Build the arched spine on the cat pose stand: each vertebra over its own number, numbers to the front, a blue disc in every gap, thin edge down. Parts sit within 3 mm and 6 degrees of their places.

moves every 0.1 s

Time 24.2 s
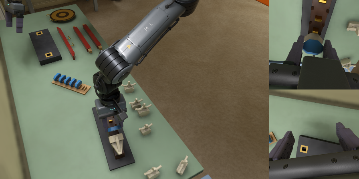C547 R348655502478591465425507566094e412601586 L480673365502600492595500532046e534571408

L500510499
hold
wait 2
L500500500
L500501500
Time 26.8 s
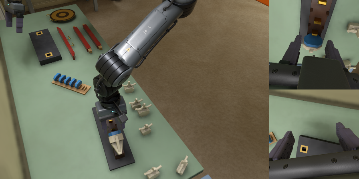C547 R348655502478591465425507566094e411601586 L480674366503600492595500533056e532572408

L511482512496500500500
L518487520493499500500
L522491525490499499516
L525495532488499498500
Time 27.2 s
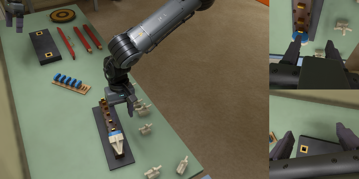C547 R348655502478591465425507566094e411601586 L489668375504598480594503533056e547568412

L527497535487499497500
L529500537487499496500
L529503536488498495500
L528508535490498495500
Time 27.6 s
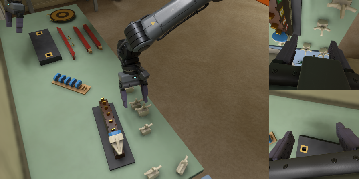C547 R348655502478591465425507566094e411601586 L502669391511592462594503535072e561564419

L525511533491499494500
L521514527494499495500
L515517519496499497500
L509516510
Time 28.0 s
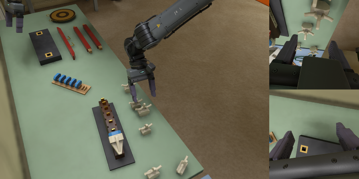C547 R348655502478591465425507566094e411601586 L510675401517587454593501536072e564565423

L502512504499500499500
L500506500
hold
hold
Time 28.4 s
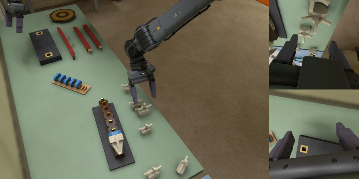C547 R348655502478591465425507566094e411601586 L510678402518587454593500536072e563567423

hold
L499504500500500500460
L499509500500500500460e494504496
L499514500500500500460
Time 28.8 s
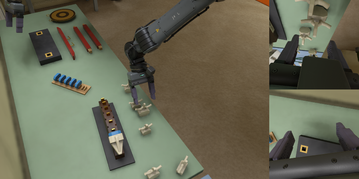C547 R348655502478591465425507566094e411601586 L510681402518587454593500536059e562568422

L499517499500500500460
L500516500501500500472
L500513500
L500509500
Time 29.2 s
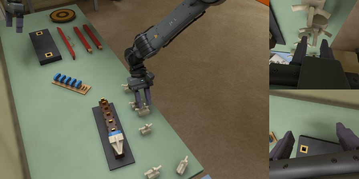C547 R348655502478591465425507566094e411601586 L510687402518587454593500536026e559571422

L500505501
hold
hold
L500500500500500500476
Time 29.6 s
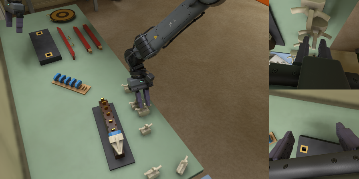C547 R348655502478591465425507566094e411601586 L510688402518587454593500536017e559572422

hold
hold
hold
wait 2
L500496500
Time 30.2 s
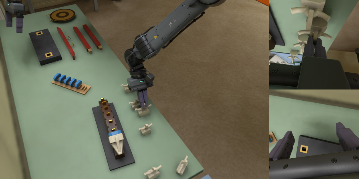C547 R348655502478591465425507566094e411601586 L510688402518587454593500536007e559572422

L500491499
L499484497
L496477494500500501500
L490471486502501503500
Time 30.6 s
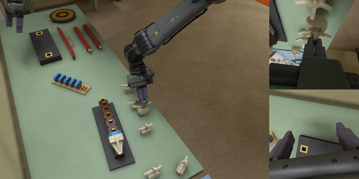C547 R348655502478591465425507566094e411601586 L509681401517587454593501536007e561568422

L485468477505502505500
L480469468506502505500
L478472464507501505500
L475475462509501504500
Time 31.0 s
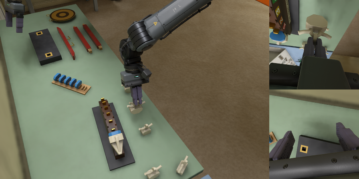C547 R348655502478591465425507566094e411601586 L502669390510591460594504534007e562563419

L475478460510501503500
L474482460511501502500e473500481
L474485460511501501500e466501479
L476489463510501501500
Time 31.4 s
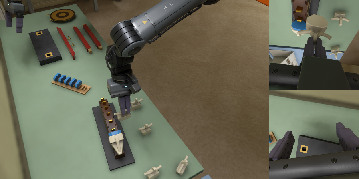C547 R348655502478591465425507566094e411601586 L489659370505597477594503533007e550563411

L479495469508501500500
L485503479504500500500
L489510488502500500500
L495511496
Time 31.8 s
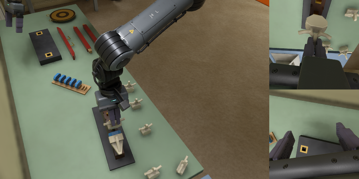C547 R348655502478591465425507566094e411601586 L482660361505599486595500533007e538566406

L498508499
hold
hold
L500500500
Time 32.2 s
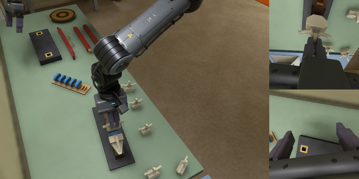C547 R348655502478591465425507566094e411601586 L482662360505599486595500533007e537567406

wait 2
L500501500
L500503500
L500504500
L500503500
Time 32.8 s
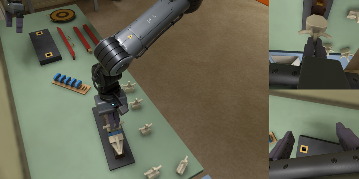C547 R348655502478591465425507566094e411601586 L482663360505599486595500533007e536567407

L500504500
L500505501
L499505502
L499505502
